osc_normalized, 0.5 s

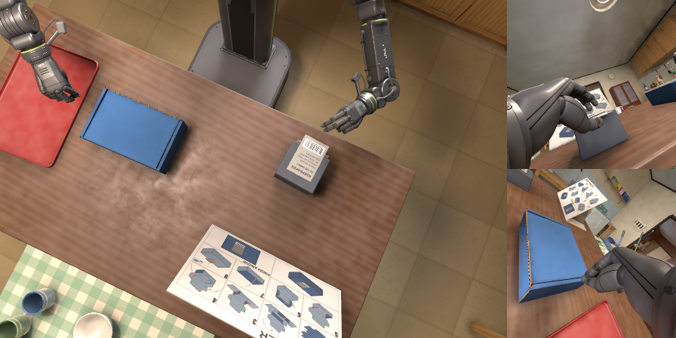R 515 -219 152, 15 15 -98, 69 70 21, 0, tips 13 40 103, 21 39 105, 5 41 104, -8 34 53, -18 33 49. L 295 432 88, 71 -56 -43, -49 5 -87, 22, tips 13 -22 105, 19 -56 106, 5 -56 105, -8 -34 55, -18 -33 50. Base. Camera 607 341 1047, -12 -5 -99, -41 91 1

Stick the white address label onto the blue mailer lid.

[0.002, 0.001, -0.001, 0.000, 0.000, 0.000, 1.00, -0.022, -0.138, 0.070, 0.030, 0.072, 0.037, 0.010, 0.076, 0.048, 0.001, 0.005, -0.005, -0.003, 0.001, -0.006, 0.098, -0.007, -0.017, 0.000, 0.000, 0.000, 0.46, 0.000, 0.000, 0.000, 0.000, 0.000, 0.000, 0.000, 0.000, 0.000, 0.000, 0.000, 0.000, 0.000, 0.000, 0.000, 0.000, 0.000, 0.000]
